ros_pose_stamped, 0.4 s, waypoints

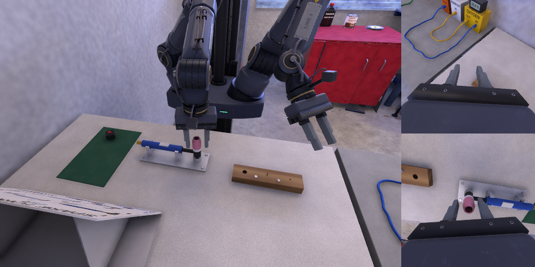R 505 26 88, -1 0 -100, 25 -97 0, 45. L 494 364 149, 61 50 -62, 64 -77 0, 40. Base. Camera 944 154 519, -73 -19 -65, -24 97 -2
right_pose: {position: {x: 0.5055, y: 0.0262, z: 0.0878}, orientation: {x: -0.992, y: -0.128, z: 0.002, w: 0.001}}
right_gripper: {position: 0.0452}
left_pose: {position: {x: 0.4942, y: 0.3639, z: 0.1493}, orientation: {x: -0.845, y: -0.306, z: -0.412, w: 0.148}}
left_gripper: {position: 0.0397}
base: {forward: 0.0000, left: 0.0000, turn_left: 0.000}

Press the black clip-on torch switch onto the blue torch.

right_pose: {position: {x: 0.5058, y: 0.0236, z: 0.1220}, orientation: {x: -0.992, y: -0.128, z: 0.002, w: 0.001}}
left_pose: {position: {x: 0.4943, y: 0.3639, z: 0.1493}, orientation: {x: -0.845, y: -0.306, z: -0.412, w: 0.148}}
base: {forward: 0.0001, left: 0.0001, turn_left: 0.000}
